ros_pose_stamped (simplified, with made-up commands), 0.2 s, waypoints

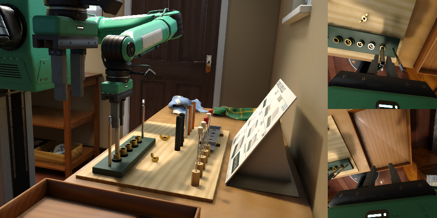R 485 -476 294, 0 0 -100, -6 -100 0, 34. L 430 -158 151, 0 0 -100, 1 -100 0, 20. Base. Camera 778 -922 387, -26 94 -22, 96 28 4
right_pose: {position: {x: 0.4848, y: -0.4762, z: 0.2942}, orientation: {x: -1.000, y: 0.028, z: -0.001, w: 0.002}}
right_gripper: {position: 0.0336}
left_pose: {position: {x: 0.4302, y: -0.1584, z: 0.1511}, orientation: {x: -1.000, y: -0.003, z: 0.000, w: 0.001}}
left_gripper: {position: 0.0202}
base: {forward: 0.0000, left: 0.0000, turn_left: 0.000}

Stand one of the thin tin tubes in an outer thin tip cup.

right_pose: {position: {x: 0.4850, y: -0.4761, z: 0.2943}, orientation: {x: -1.000, y: 0.028, z: -0.001, w: 0.002}}
left_pose: {position: {x: 0.4302, y: -0.1583, z: 0.1502}, orientation: {x: -1.000, y: -0.003, z: 0.001, w: 0.001}}
left_gripper: {position: 0.0232}
base: {forward: 0.0000, left: 0.0000, turn_left: -0.001}
